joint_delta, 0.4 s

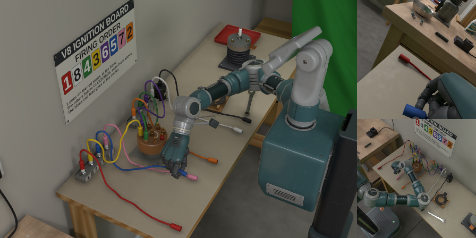R joints 67 43 -78 116 95 -57 -27, 389 31 53, -10 8 -99, -6 99 8, 3, tips 18 34 106, 19 58 108, 7 45 62, -10 43 56, -22 42 51. Torso joints 674. Base. Camera -128 1003 1209, 36 -68 -64, -88 -48 0

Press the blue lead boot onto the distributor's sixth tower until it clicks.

R481612569544513569247497t502514492i503485492m500500500r500500500l501499501
